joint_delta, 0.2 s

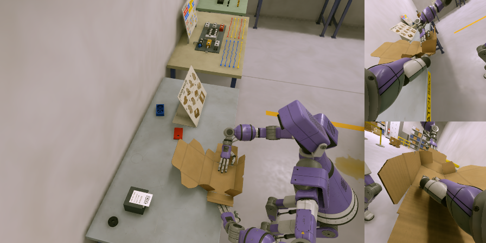R joints 69 26 -43 69 93 -82 -71, 481 -73 744, -21 19 -96, -6 98 21, 45, tips 56 91 68, 27 144 95, 5 159 96, -18 151 90. L joints 95 101 -95 113 130 -38 -76, 345 363 829, 4 -7 -100, -54 84 -8, 41, tips 60 -92 69, 27 -143 98, 4 -153 102, -17 -145 97. Torso joints 386. Base. Camera 327 1020 2202, 30 -64 -71, -90 -44 2

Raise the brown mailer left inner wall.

R508497481493473497523485t499500500i498498503m497491511r497488514 L496501550552441498603499t500500499i500499499m501502503r500500500 B500500500
